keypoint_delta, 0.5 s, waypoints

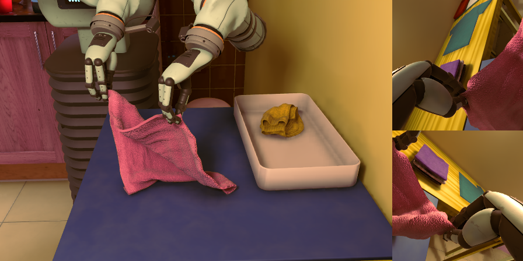R -178 297 692, -3 98 -18, -29 -18 -94, 0, tips 14 29 105, 18 41 105, 3 39 105. L -35 299 599, -3 99 -16, 62 14 78, 0, tips 13 -37 102, 18 -47 105, 7 -43 103. Base. Camera 1271, 0 48 88, 100 1 0

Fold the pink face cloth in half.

R501433455498497476506493475t505541475i494473482m501487492 L545432518496498479509491465t505469480i497523487m497510495 B500500500
